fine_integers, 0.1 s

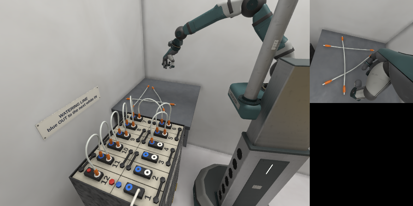R 284 564 1130, -32 -10 -94, 67 68 -30, 18, tips 17 23 106, 17 70 107, 7 44 74. Base. Camera -689 519 1479, 83 12 -54, 14 -99 -1
28398,56367,112986,-11234,-26321,3253,1831,1693,2336,10644,1693,6980,10733,651,4354,7440,0,0,0

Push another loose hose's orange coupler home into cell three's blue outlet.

28376,56344,113003,-11230,-26324,3245,1823,1621,2290,10653,1654,7055,10716,652,4355,7452,4498,-74,-361
